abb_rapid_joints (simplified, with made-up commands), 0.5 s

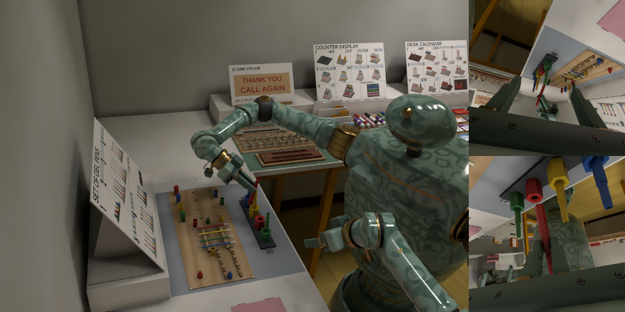R joints 118 70 -112 93 -81 128 19, 395 -327 152, -56 58 -59, -68 -73 -7, 14. L joints 91 38 -65 130 115 -76 21, 385 -7 196, -2 -71 -71, 100 -2 0, 80. Torso joints 219. Base. Camera 990 510 901, -45 -72 -53, -87 50 5
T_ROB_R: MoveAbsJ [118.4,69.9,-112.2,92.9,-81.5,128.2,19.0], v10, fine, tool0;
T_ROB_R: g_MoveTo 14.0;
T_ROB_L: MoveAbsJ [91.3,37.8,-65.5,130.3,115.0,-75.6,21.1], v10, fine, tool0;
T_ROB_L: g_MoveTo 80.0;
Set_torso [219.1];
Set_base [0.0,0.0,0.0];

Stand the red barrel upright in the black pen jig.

T_ROB_R: MoveAbsJ [109.0,65.3,-112.4,91.0,-72.3,124.5,21.5], v100, fine, tool0;
T_ROB_R: g_MoveTo 9.5;
T_ROB_L: MoveAbsJ [91.2,37.9,-65.4,130.3,115.0,-75.6,21.0], v10, fine, tool0;
Set_base [0.1,-0.1,0.0];
